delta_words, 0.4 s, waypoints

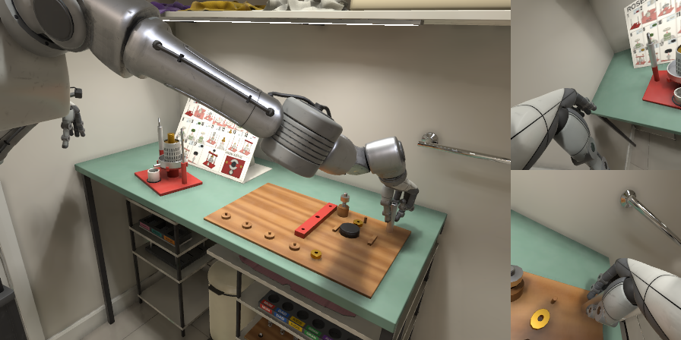R 393 462 809, 0 100 0, 83 0 55, 8, tips 16 36 134, 26 59 135, 6 62 135, -11 43 68. L -569 338 1029, 0 100 0, 17 0 -99, 104, tips 9 10 133, 25 -112 135, 6 -113 135, -11 -113 131. Base. Camera 1370, 1 38 92, 100 -3 0

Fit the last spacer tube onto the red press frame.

R left 4 up 35 away 2 tipaway 0 close 8t500512497i499494498m500493497r500501495 L right 0 tipaway 0 B500500500
